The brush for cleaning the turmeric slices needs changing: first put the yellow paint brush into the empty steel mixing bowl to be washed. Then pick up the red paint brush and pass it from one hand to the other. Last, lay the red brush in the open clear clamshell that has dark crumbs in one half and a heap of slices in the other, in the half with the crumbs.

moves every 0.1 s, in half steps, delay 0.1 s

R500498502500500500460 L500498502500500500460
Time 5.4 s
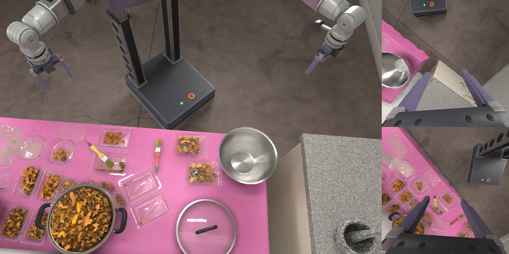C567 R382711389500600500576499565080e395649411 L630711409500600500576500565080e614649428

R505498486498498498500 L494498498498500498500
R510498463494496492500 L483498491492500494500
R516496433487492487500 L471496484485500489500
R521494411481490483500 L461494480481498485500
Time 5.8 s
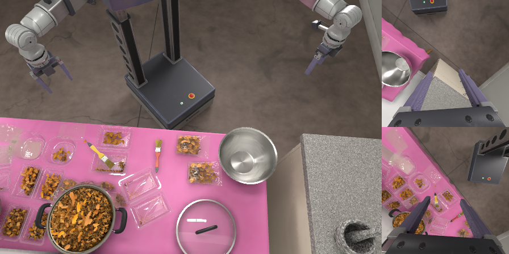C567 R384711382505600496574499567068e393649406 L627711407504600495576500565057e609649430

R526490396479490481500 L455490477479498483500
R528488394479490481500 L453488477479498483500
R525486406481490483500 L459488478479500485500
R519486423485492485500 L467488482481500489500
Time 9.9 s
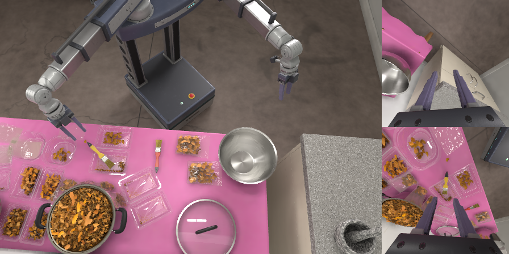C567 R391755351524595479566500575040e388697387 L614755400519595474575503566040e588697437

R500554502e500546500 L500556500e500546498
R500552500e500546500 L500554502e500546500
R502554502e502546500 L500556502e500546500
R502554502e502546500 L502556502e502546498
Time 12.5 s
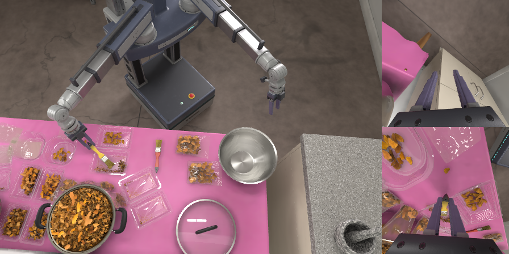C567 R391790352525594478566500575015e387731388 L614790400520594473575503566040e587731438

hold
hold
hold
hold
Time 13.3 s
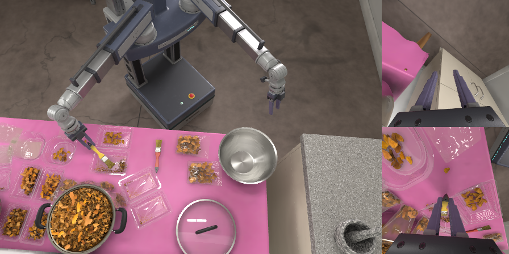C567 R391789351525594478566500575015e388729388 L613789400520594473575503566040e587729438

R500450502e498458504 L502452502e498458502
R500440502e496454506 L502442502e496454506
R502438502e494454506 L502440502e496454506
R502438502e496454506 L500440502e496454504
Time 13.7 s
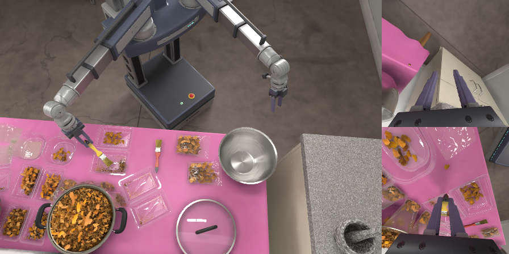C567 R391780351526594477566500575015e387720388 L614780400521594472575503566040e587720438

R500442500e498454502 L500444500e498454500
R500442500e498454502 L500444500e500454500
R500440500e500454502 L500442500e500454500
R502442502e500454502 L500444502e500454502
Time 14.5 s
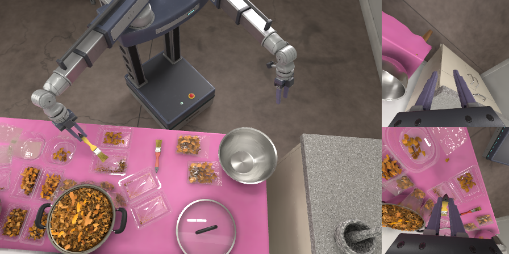C567 R391760352526594477566500575015e387700388 L614759400521594472575503566040e587700438

R502470502e504470498 L500472500e504470494
R502486502 L502488500
hold
hold
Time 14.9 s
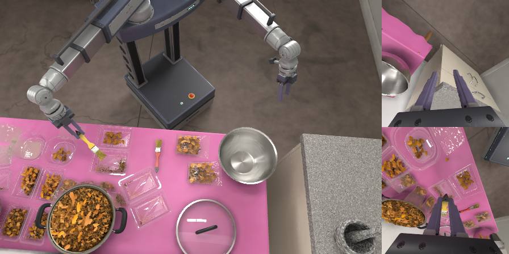C567 R391755351525594478566500575015e388696388 L614755400520594473575503566040e587696438

R526498500498502502500
R552500501
R582500501500504504500
R600500500500504506500
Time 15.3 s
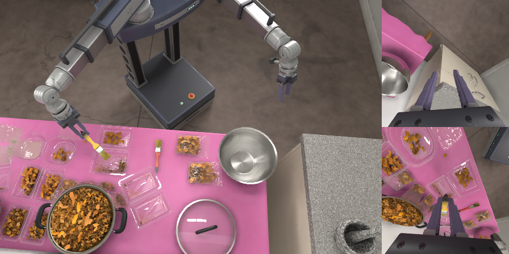C567 R401755351523595477568501574015e397696388 L614755400520594473575503566040e587696438

R612500499498504506500
R610498502496504504500
R612498501496502502500
R610498500496502502500
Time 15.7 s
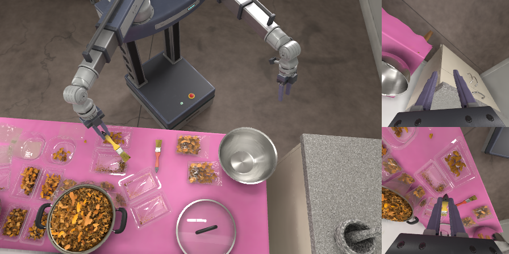C567 R424755351519595475569505572015e418696391 L614755400520594473575503566040e587696438

R612498499
R612496499496500500500
R610496500496500500500
R612496499
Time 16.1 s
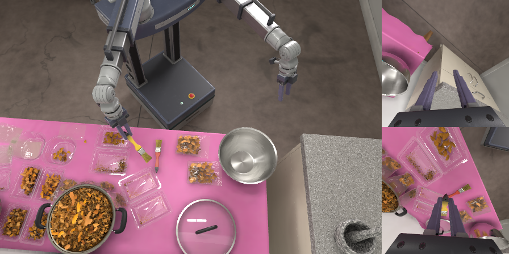C567 R447755351517595473570508571015e438696393 L614755400520594473575503566040e587696438

R612496499496500500500
R614496499
R614496501498500498500
R612496499498500496500
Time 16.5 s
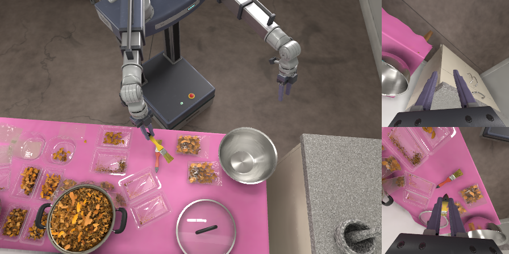C567 R470755350516595472570509571015e457696393 L614755400520594473575503566040e587696438

R610496500498500496500
R612496501498502496500
R612496501498502496500
R612496499
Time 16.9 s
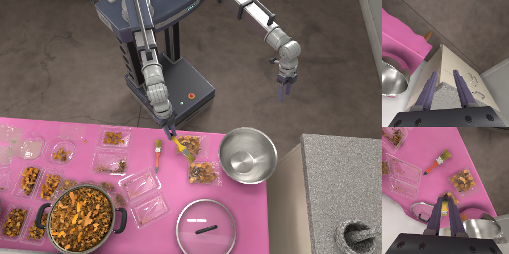C567 R491755350517594470571509570015e471696393 L614755400520594473575503566040e587696438

R610496500500502496500
R612498501502504494500
R612498501
R610498502502504496500
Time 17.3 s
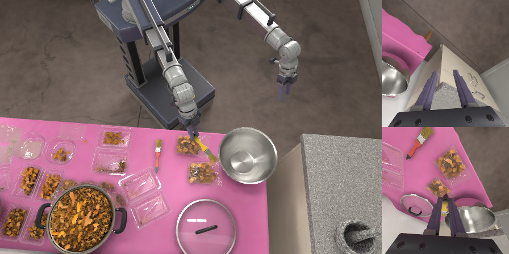C567 R517754350519594470573507568015e494696391 L614755400520594473575503566040e587696438

R612498501502504496500
R612498501504506496500
R610500502504506496500
R606500502506506496500
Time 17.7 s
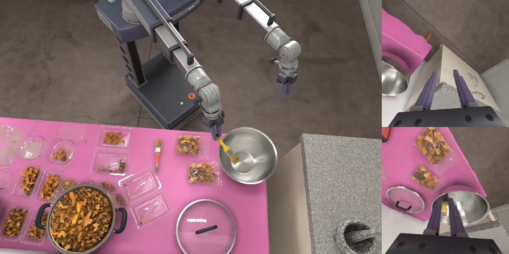C567 R541755350520594472576503565015e514696389 L614755400520594473575503566040e587696438

R592500501504506498500
R574500502504506498500
R550500501504504498500
R532498502
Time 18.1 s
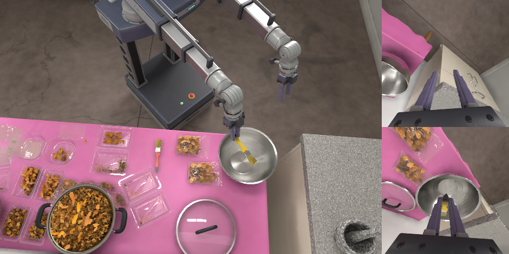C567 R557755350520595474578501562015e529696386 L614755400520594473575503566040e587696438

R516498501
hold
R500498502500502500500
hold
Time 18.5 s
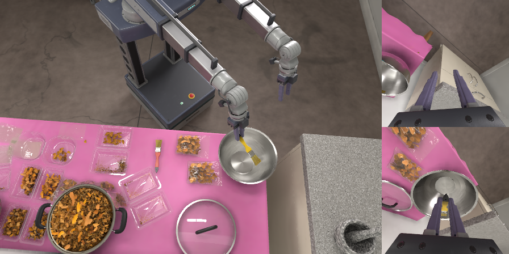C567 R559755350520595475579500562015e531696386 L614755400520594473575503566040e587696438

hold
hold
hold
R498498500
hold
R498498500
R498498500
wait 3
R498506502e500508500 L498506502e500508500
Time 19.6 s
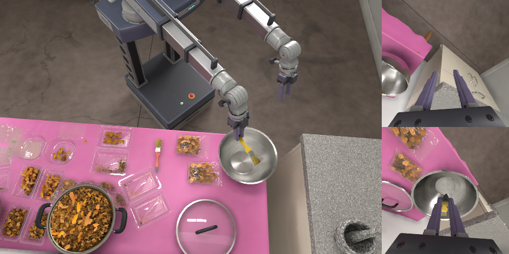C567 R559755350520595475579500562015e531696386 L614755400520594473575503566040e587696438

R500518502e500520500 L498518502e500520500
R500532500e500536500 L500534500e500536498
R500544500e502542496 L500546500e504542496
R498556500e504546494 L500556500e506546494
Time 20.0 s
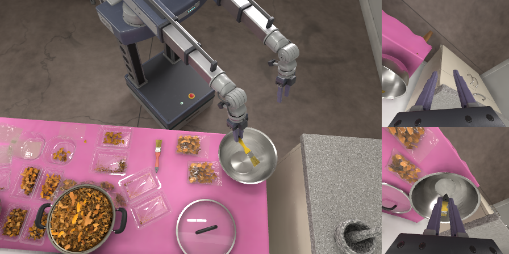C567 R559761350520595475579500562015e531702386 L614761400520594473575503566040e587702437

R500558502e506546494 L498558502e506546494
R500554502e504546498 L500554502e502546496
R500554502e502546500 L500554502e502546498
R498554500e500546498 L500554502e502546498
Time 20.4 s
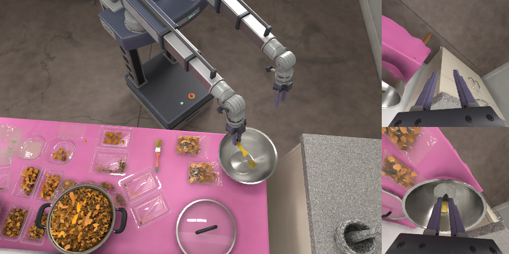C567 R559772350519595476579500562015e531712385 L614772400519595474575503566040e588712437

R498554500e500546498 L498554500e500546498
R500554502e500546500 L498554500e500546498
R500554502e500546500 L498554500e500546498
R500550502e500546500 L500550502e500546500
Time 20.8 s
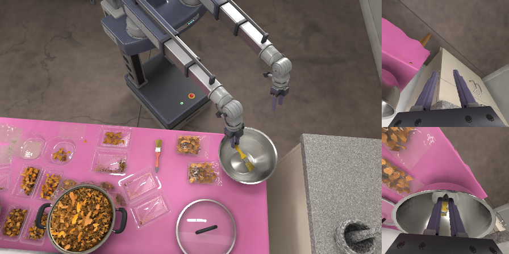C567 R559782350519595476579500562015e531722385 L614782400519595474575503566040e588722437

R498542500e496546504 L500542502e498546504
R498528500e496532504 L500528502e498532504
hold
hold
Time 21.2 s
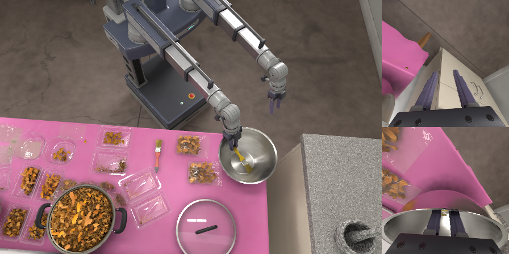C567 R559788350520595474579500562015e531729386 L614788400520594473575503566040e587729438

hold
hold
R500498502500500500533
hold
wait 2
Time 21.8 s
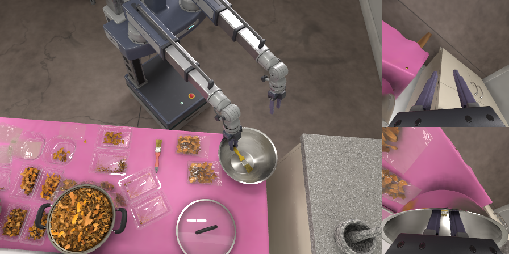C567 R559788350520595475579500562016e531729386 L614788400520594473575503566040e587729438

hold
hold
hold
hold
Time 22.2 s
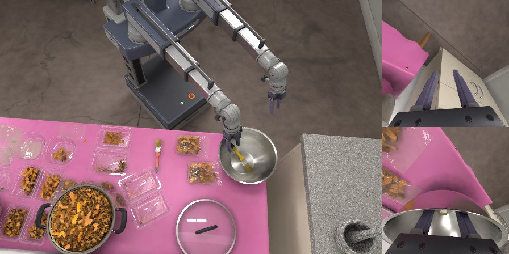C567 R559788350520595475579500562048e531729386 L614788400520594473575503566040e587729438

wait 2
R500496500
R500486500e500490500 L500486500e500490500
R500470500e500472500 L500470500e500472500
R498454502e498460502 L498454502e498460502
R498442502e496454506 L498442502e496454504
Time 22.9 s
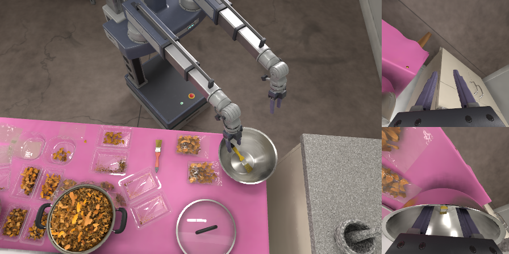C567 R559785350520595475579500562048e531724386 L614784400520594473575503566040e587724438

R500436502e494454508 L500438502e494454506
R500440500e496454504 L500440500e498454504
R500442500e498454502 L500442500e500454502
R498442500e498454500 L498442500e500454500
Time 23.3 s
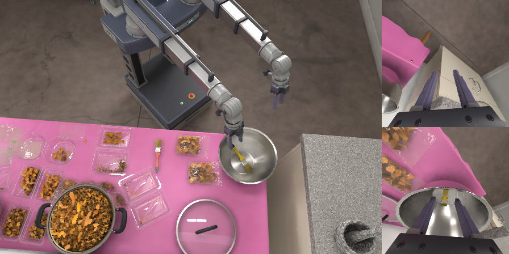C567 R559775350521594473579500562048e530716387 L614775400521594472575503566040e587716438

R498444502e500454500 L498446502e500454500
R500456502e504456496 L498456502e504456494
R500472502e504472496 L500472502e504472496
R500490500
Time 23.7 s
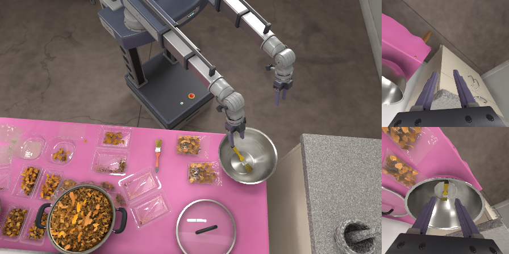C567 R559765350520595474579500562048e531705386 L614765400520594473575503566040e587705438

L500500500
hold
hold
hold
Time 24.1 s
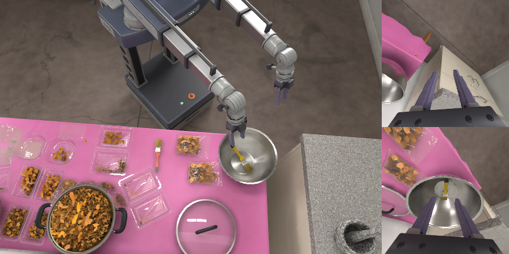C567 R559765350520595475579500562048e531705386 L614764400520594473575503566040e587705438

R480498499502494500500 L476498493500504500506
R460500494504488500500 L447498483500508500500
R435500490506482500500 L414498473500512500500
R421500487506480500500 L398498466500516500500
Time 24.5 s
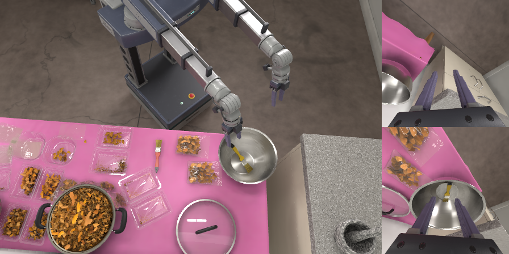C567 R551765349522595479574498567048e523705383 L604764397518594472578503562042e579705435

R413500485506478498500 L390498462500518500500
R413498485506476498500 L388498463500518500500
R415496485504476496500 L388498465500518500500
R417496485504478494500 L390498464500518500500
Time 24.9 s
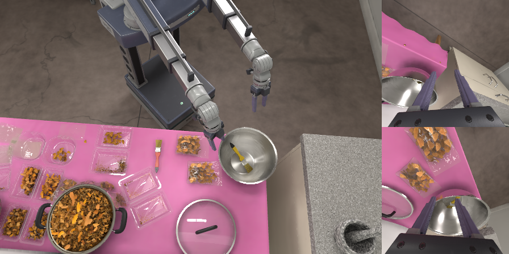C567 R533765345527595486561494579048e505705376 L581764389515594471586502551046e561705430

R417494485502478494500 L390498464500518500500
R415492485500478492500 L390498462500518500500
R415492485499478490500 L388498463500518500500
R415490483497478490500 L388498463500518500500
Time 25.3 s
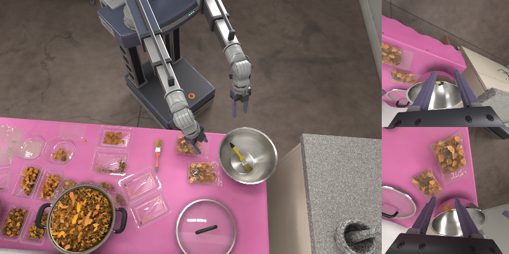C567 R515764342535593492547490588048e486705371 L557765381512594469592501540046e543705424

R417488483495478490500 L390498464500518500500
R417486483495478488500 L390498464500518500500
R419484483493480486500 L390498464500516500500
R417484483491480486500 L390498464500516502500
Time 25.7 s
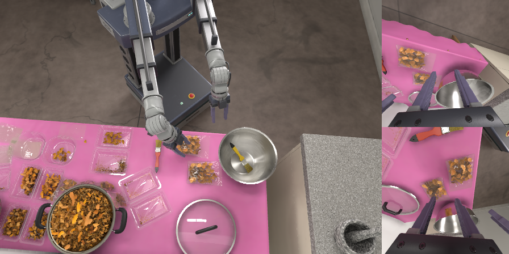C567 R498762338544590495532490594048e467705366 L534765373509594468596500528046e526705418

R417482485489478487500 L388498465500518502500
R417482483487478487500 L388498465500518500500
R419480483485480487500 L390498464500516500500
R419478481483482485500 L390498464498516500500
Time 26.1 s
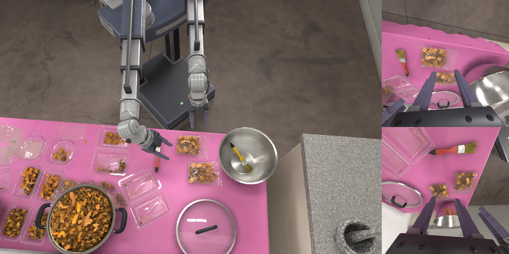C567 R480758334554584494516496599048e447705363 L510765365505595468599500516046e508705411

R419476483483482485500 L392498464498516500500
R417476481479480485500 L390498464500516500500
R417474481477480487500 L390496462500514502500
R421472483477482487500 L392496464500514502500
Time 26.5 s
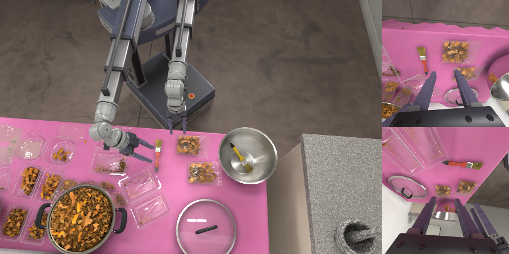C567 R463754330563577491503510599048e427705361 L487765357502594467600500505046e490705403

R433474486479484489500 L408496471500512500500
R445480487481488491500 L427498478500510500500
R461484492488492495500 L451498485500506500500
R476488495492494496500 L467498490500504500500
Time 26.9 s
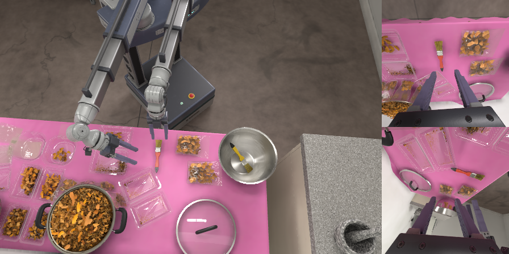C567 R451750327569571488495522597048e413705360 L471765352500595468600500498046e477705397

L486496495
R498496500
L500496502
hold
hold
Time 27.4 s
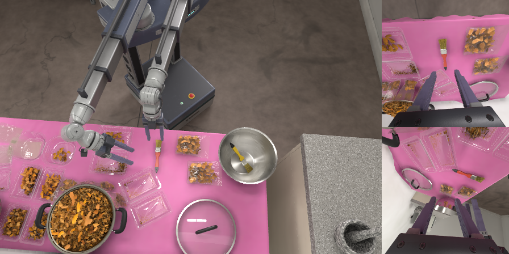C567 R449749327570570487493524597048e412705359 L469765351500595467600500498046e475705396

hold
hold
R504496502
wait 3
R502500502 L502500500
R502508502e498514500 L502510500e502514500
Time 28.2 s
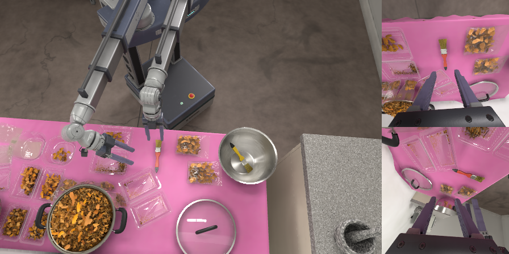C567 R449749327570570487494524597048e412705359 L469765351500595467600500498046e475705396

R502522500e498528500 L500524502e500528500
R502536500e500538500 L500538502e500538500
R500550502e502546500 L500550502e500546496
R500556502e504546500 L502556502e502546492
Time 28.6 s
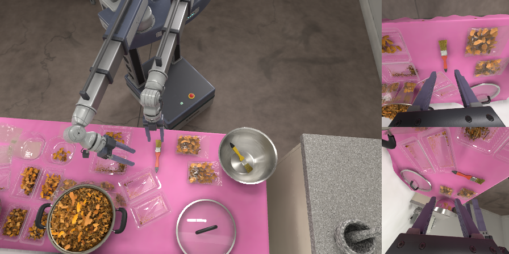C567 R449756327570570487494524597048e412713359 L469771351500595468600500498046e475713396

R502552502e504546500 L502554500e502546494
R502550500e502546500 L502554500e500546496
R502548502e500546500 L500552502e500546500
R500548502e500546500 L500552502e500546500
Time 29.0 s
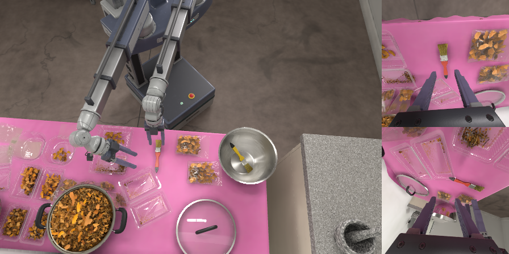C567 R449766327569571487493524597048e413723359 L469781351500595469600500498046e475723395

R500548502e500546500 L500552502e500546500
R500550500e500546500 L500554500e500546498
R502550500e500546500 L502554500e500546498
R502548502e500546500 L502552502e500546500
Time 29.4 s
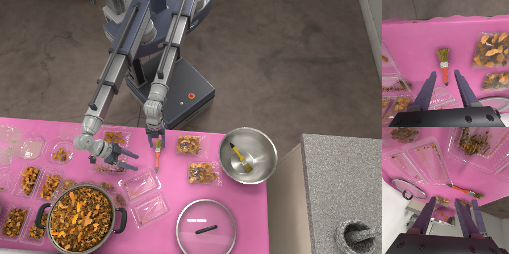C567 R449776327569571487493524597048e413733359 L469791351500595469600500498046e475733395

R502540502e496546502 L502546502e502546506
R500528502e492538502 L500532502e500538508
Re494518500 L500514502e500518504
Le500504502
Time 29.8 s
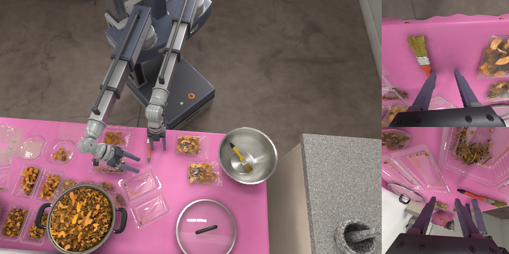C567 R449784327570570487494524597048e412740359 L469799351499595468600500498046e475740396

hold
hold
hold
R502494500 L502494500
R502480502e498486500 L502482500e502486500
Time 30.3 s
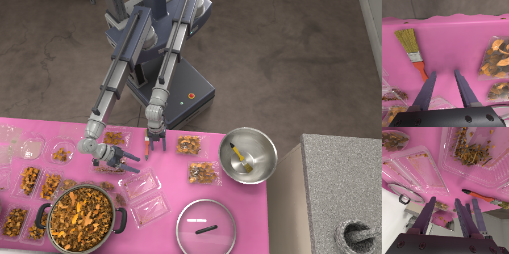C567 R449784327570570487494524597048e412740359 L469799351499595467600500498046e475740396

R502464502e498468500 L502466502e500468500
R500450502e496458500 L500452502e500458504
R500448500e498454500 L500450502e500454502
R500456500500500500500e498460500 L500458500e500460500
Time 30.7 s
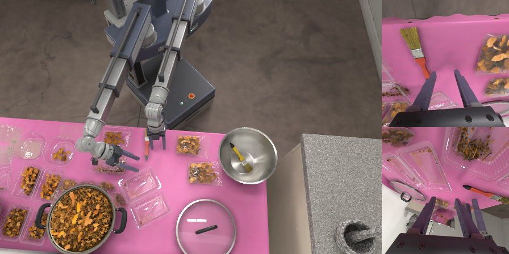C567 R449777327570570487494524597048e412732359 L469792351500595467600500498046e475732396

R502474502e500476500 L500474502e500476502
hold
hold
L502498500
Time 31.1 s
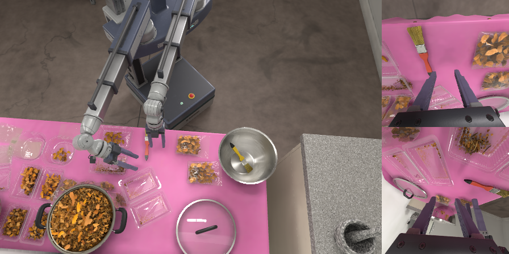C567 R449773327570570487494524597048e412729359 L469788352500595468600500498046e475729396

hold
hold
R487496517500502500500 L489496515
R470496534500506500500 L474496530
R451496551498508500500 L457496547500498502500
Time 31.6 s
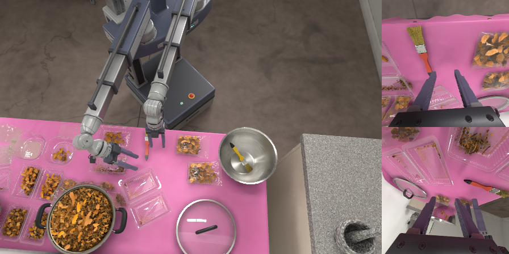C567 R448773329570570487495524597048e410729363 L467788353499595467600500498046e473729399

R444496561498510500500 L449498555
R447496557500508500500 L453498551500498500500
R459498547500506500500 L462498540500498500500
R470498532500506502500 L474498528
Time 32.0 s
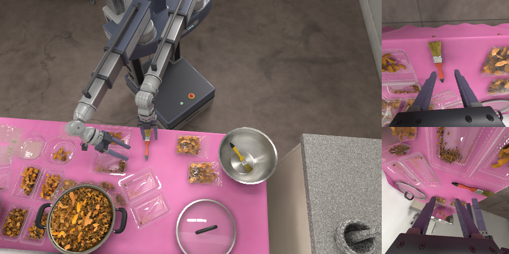C567 R438773339569570482500525597048e403729374 L458788362500595467600500499046e466729406

R481498521 L483498519
R493498510
R498498504
hold
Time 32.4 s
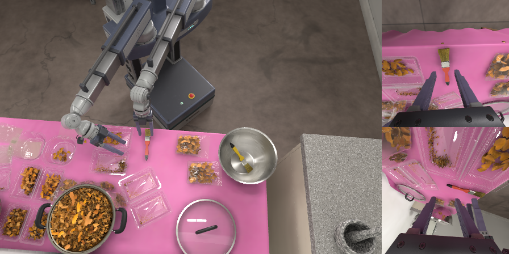C567 R433773344569570480503525597048e400729380 L454788366500595467600500499046e463729411

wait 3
L502498502
hold
hold
R500496502
hold
hold
R502498500
